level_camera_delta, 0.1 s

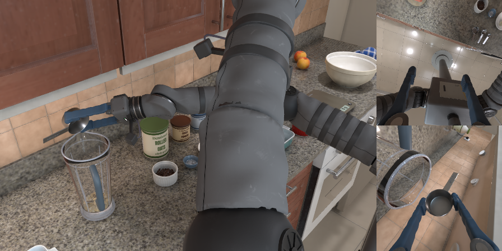R -308 535 829, -97 25 0, -20 -77 -61, 66. L 106 359 485, 0 100 0, 59 0 81, 124. Camera 1767, 0 55 83, 100 0 0

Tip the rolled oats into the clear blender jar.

R498497506475508501487 L500500500
